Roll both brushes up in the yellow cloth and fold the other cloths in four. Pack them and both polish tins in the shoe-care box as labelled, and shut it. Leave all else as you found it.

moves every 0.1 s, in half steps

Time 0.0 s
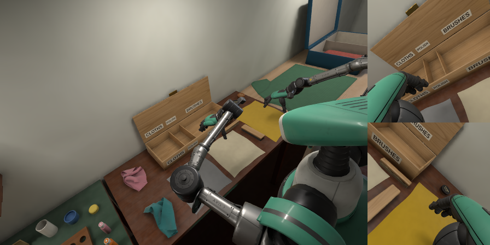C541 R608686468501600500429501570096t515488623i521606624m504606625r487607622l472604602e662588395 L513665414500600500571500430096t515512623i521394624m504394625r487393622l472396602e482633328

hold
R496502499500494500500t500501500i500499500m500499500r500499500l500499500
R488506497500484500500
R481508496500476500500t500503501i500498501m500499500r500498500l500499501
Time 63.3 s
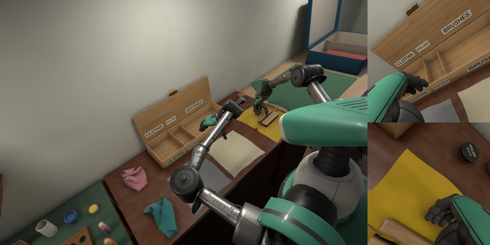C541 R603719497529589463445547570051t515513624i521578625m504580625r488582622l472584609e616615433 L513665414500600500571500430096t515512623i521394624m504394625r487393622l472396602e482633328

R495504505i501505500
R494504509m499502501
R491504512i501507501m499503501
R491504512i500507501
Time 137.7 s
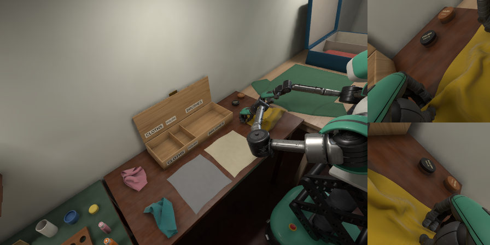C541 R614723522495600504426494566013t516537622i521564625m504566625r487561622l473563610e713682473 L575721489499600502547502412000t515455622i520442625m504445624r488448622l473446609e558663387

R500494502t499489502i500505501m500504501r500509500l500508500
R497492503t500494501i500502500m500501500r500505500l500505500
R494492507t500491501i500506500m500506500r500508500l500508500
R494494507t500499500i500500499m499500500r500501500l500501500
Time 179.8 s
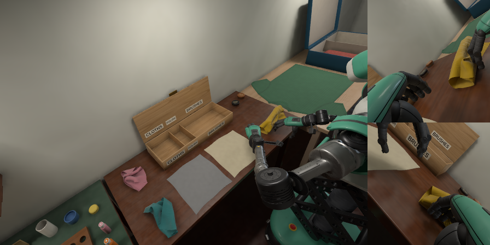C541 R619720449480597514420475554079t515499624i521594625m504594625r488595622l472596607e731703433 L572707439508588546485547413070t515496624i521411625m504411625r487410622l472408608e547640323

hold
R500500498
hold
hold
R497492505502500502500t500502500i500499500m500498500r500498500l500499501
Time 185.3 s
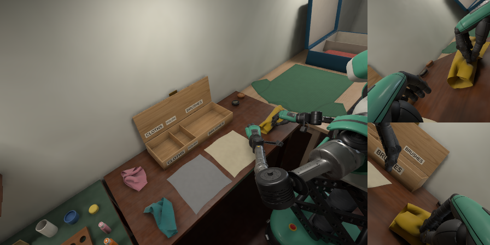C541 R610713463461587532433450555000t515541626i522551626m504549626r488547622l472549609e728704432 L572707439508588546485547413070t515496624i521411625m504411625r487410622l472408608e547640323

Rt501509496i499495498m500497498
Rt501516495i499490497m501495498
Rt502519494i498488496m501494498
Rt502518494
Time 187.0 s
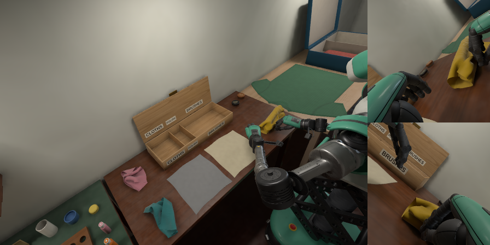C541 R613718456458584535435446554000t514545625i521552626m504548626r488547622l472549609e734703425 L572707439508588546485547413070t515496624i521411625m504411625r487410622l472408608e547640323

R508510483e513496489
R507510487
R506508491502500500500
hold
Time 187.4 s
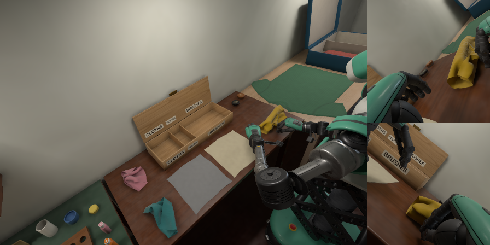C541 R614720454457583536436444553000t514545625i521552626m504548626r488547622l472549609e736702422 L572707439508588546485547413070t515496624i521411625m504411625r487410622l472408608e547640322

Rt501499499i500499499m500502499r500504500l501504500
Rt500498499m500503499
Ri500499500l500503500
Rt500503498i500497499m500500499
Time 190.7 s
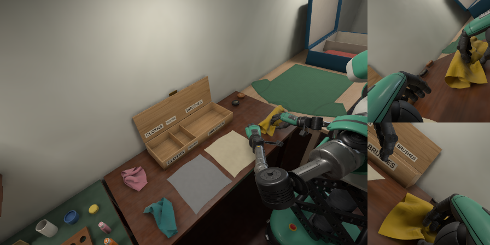C541 R612717465460583539440444557021t515529624i521565625m504566625r488564622l473566609e731704426 L572707439508588546485547413070t515496624i521411625m504411625r487410622l472408608e547640323

Rt501515496i500492498m500496499r500495499l500496500
R498498502t501511497
hold
Ri500498500m500498500r500498500l500498500
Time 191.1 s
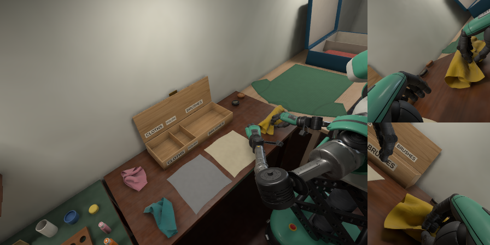C541 R612717465460583539440444557002t516542621i521557623m504562624r488559621l473562609e731704426 L572707439508588546485547413070t515496624i521411625m504411625r487410622l472408608e547640322

R498498500t500502500i500498500m500498500
R498496500i500497500m500498500r500498500l500498500
Rt500503500m500498500r500498500l500498500
Ri499496499m500498500r500498500l500498500
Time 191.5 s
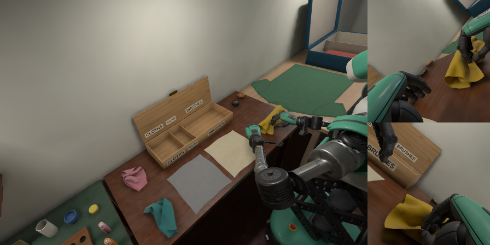C541 R612717465460583539440444557000t516543621i521556624m504560624r488557621l472560609e730704426 L572707439508588546485547413070t515496624i521411625m504411625r487410622l472408608e547640322

R500498502t500504499m500497500r500498500l500497500
Rt500504499i500496499r500498500
Rt501505499i500495499r500498500l500498500
Rm500498500
Rt501505498i499494498r500498500l500498500
Rt501506498m500498500r500498500
Ri500493498l500498500
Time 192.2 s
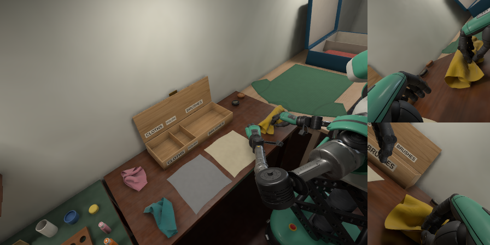C541 R612717465460583539440444557000t516544622i520556625m504555624r488553621l472555609e730704426 L572707439508588546485547413070t515496624i521411625m504411625r487410622l472408608e547640322

hold
Rt501507498m500499500r500499500
R501500494i499493498l500499500
R505502489m500498500r500499500
R506504485t501507497r500499500l500499500
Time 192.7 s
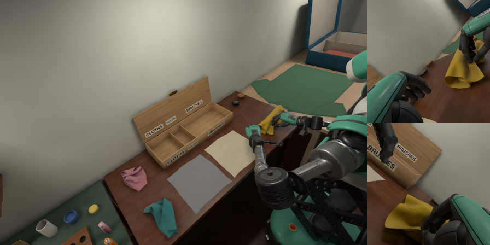C541 R612717464460583539440444557000t515544622i521555625m504554624r488552621l472553609e730704425 L572707439508588546485547413070t515496624i521411625m504411625r487410622l472408608e547640323

R508506483500498500500t501508497i500492497r500498500l500499500
R508506481m500499499
R510506482500498500500
R508506481
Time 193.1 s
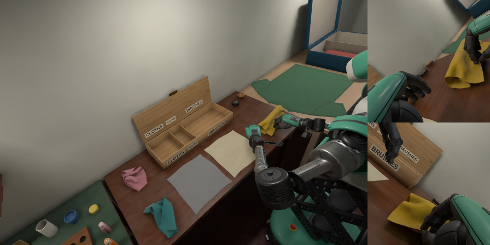C541 R613718461459583538439444556000t515545622i522555625m504553624r488550621l472552609e733704423 L572707439508588546485547413070t515496624i521411625m504411625r487410622l472408608e547640323

R509508479500498500500
R508506481
R510506484500498500500
R507504485500498500500
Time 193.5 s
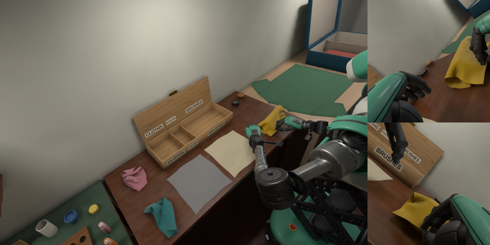C541 R615719457459583538439444556000t515545622i522555625m504553624r488550621l472552609e735703421 L572707439508588546485547413070t515496624i521411625m504411625r487410622l472408608e547640323

R505506487
hold
hold
hold
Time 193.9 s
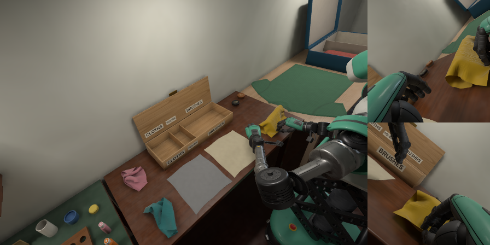C541 R616720455458583538438444555000t515545622i522555625m504553624r488550621l472552609e736702420 L572707439508588546485547413070t515496624i521411625m504411625r487410622l472408608e547640323

hold
hold
hold
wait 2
R499500504
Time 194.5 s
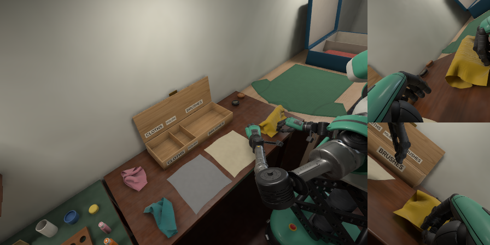C541 R616720455458583537438444555000t515545622i522555625m504553624r488550621l472552609e736702420 L572707439508588546485547413070t515496624i521411625m504411625r487410622l472408608e547640323

R496500509
R495500513
R493500513
R493502511e494500515
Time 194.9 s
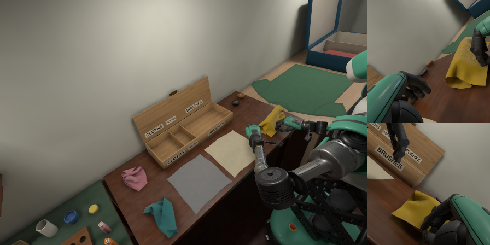C541 R615720458458583537438444555000t515545622i522555625m504553624r488550621l472552609e735703421 L572707439508588546485547413070t515496624i521411625m504411625r487410622l472408608e547640322

R495500511e496500516
hold
R500500502
hold
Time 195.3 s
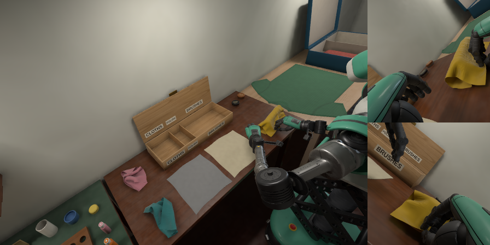C541 R614720459458583537438444555000t515545622i522555625m504553624r488550621l472552609e735703423 L572707439508588546485547413070t515496624i521411625m504411625r487410622l472408608e547640323

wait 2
Rt501505498i499494498r500501500
R500498500t500499500i499498499m500502501r500504500l500503500
R500496500t500490502i499504500m500507502r500507500l502506500
Rt500492502i500502500m500504501r500507500l500506500
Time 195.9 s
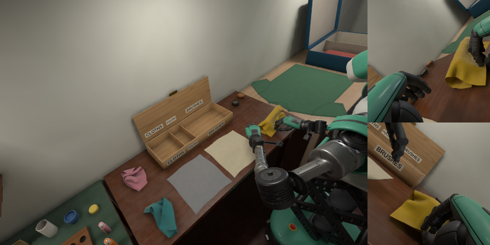C541 R614720459458583537438444555000t515542623i521555625m504555624r488553621l472555609e734703423 L572707439508588546485547413070t515496624i521411625m504411625r487410622l472408608e547640323

R500496500t501487502i500508500m500508501r500508500l500506500
R500494500t500496501i500502500m500502500r500504500
R503494497t500493500i500507500m500506500r500507500l500507500
R508494492t500499500i500501500m500501500r500502500l500504500
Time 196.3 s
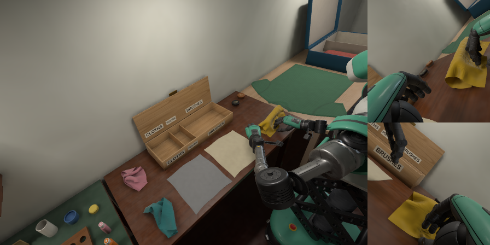C541 R614719459458583537438444555013t515532625i521561625m504561625r488561621l472561609e734703423 L572707439508588546485547413070t515496624i521411625m504411625r487410622l472408608e547640323

R514494485t500495500i500505500m500505500r500506500l500507500
R517492479t500499500i500501500m500501500r500502500l500502500
R515492479t500496500i500505500m500505500r500505500l500505500
R512492482t500499500i500501500m500501500r500501500l500501500
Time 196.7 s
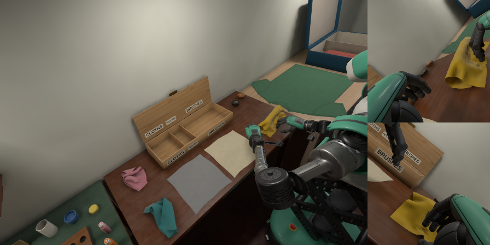C541 R617718456458583537438444555020t515529624i521564625m504564625r488565621l472567609e738701421 L572707439508588546485547413070t515496624i521411625m504411625r487410622l472408608e547640323

R508490492500498500500t500495500i500505500m500505500r500505500l500505500
R506488499500496500500t500499500i500501500m500501500r500501500l500501500
R505486505500492500500t500494500i500506500m500506500r500506500l500506500
R506482510500490500500t500499500i500501500m500501500r500501500l500501500
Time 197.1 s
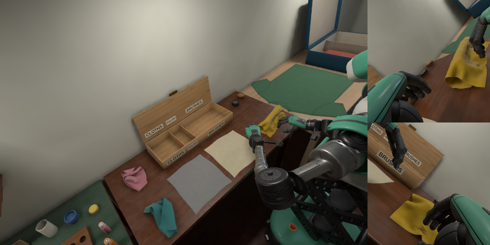C541 R619716454457583536437444554028t515525624i521568625m504568625r488569621l472571609e740700422 L572707439508588546485547413070t515496624i521411625m504411625r487410622l472408608e547640323

R508482512500486500500t500494500i500506500m500506500r500506500l500506500
R509482512500484500500t500499500i500501500m500501500r500501500l500501500
R509482512500484500500t500494500i500506500m500506500r500506500l500506500
R509482512500484500500t500499500i500501500m500501500r500501500l500501500
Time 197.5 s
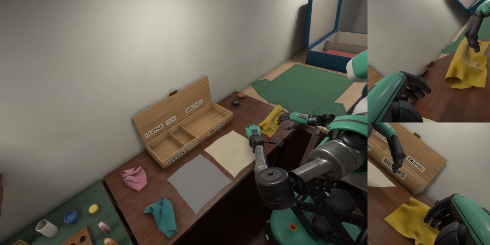C541 R620712457454583532432444548035t515522624i521572625m504572625r488573621l472575609e744696431 L572707439508588547485547413070t515496624i521411625m504411625r487410622l472408608e547640323

R508484512500486500500t500494500i500506500m500506500r500506500l500506500
R506486510500490500500t500495500m500505500l501505500
R503490505500494500500t500495500
Ri500502500r500502500
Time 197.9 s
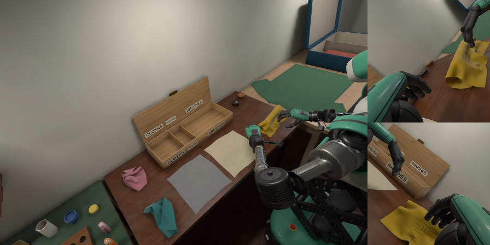C541 R621709459452583528428444541048t515516624i521578625m504579625r488579621l473581609e747691438 L572707439508588546485547413070t515496624i521411625m504411625r487410622l472408608e547640323

hold
hold
hold
B499502500
B498508500
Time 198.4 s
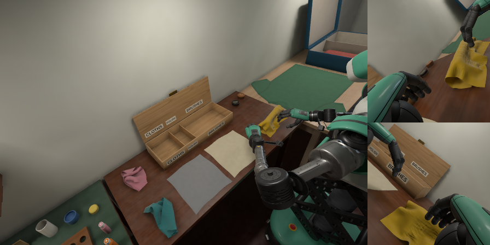C541 R621709458451583528428444541049t515515624i521579625m504579625r488580621l473582609e747691438 L572707439508588546485547413070t515496624i521411625m504411625r487410622l472408608e547640322

B496517501
B494525501
B491532501
B490538501
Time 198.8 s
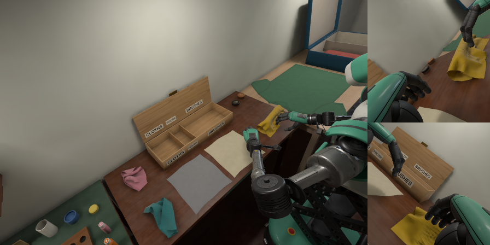C541 R615709451451583528428444541049t515515624i521579625m504579625r488580621l473582609e741691431 L566707432508588546485547413070t515496624i521411625m504411625r487410622l472408608e541640315

B488544501
B488548502
B487551502
B487552502
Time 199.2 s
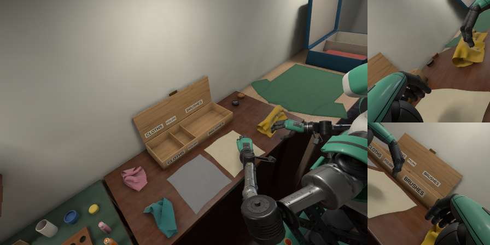C541 R605709437451583528428444541049t515515624i521579625m504579625r488580621l473582609e729691416 L555707418507588546485547413070t515496624i521411625m504411625r487410622l472408608e529640299

B486552501
B486551501
B487549502
B488546502
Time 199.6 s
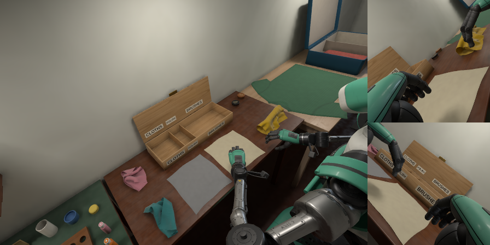C541 R589709418451583527428444540049t515515624i521579625m504579625r488580621l473582609e716691398 L540707398507588547486547413070t515496624i521411625m504411625r487410622l472408608e517640281

B489541502
B491535501
B493528501
B495520500
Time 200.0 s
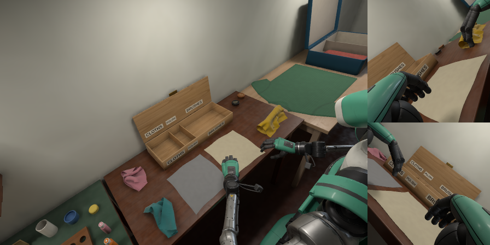C541 R579709405451583527427444540049t515515624i521579625m504579625r488580621l473582609e706691387 L530707385507588547486547413070t515496624i521411625m504411625r487410622l472408608e507640268

B497512500
hold
hold
hold
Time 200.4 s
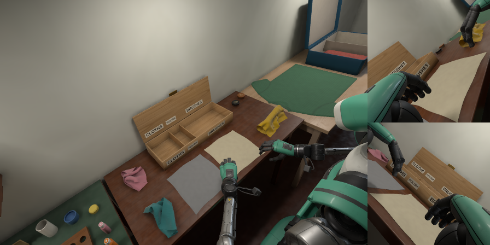C541 R578709403451583527427444540049t515515624i521579625m504579625r488580621l473582609e704691384 L528707383507588547486547413070t515496624i521411625m504411625r487410622l472408608e505640266

hold
hold
R502504502t500499500i500501500r500501500l500501500 L504506499502496500500t500501500i500499500m500499500r500499500
R505510507502498502500t500497500i500502500m500502500r500502500l500502500 L510510502504494499500t500503500i500497500m500497500r500497500l500498499
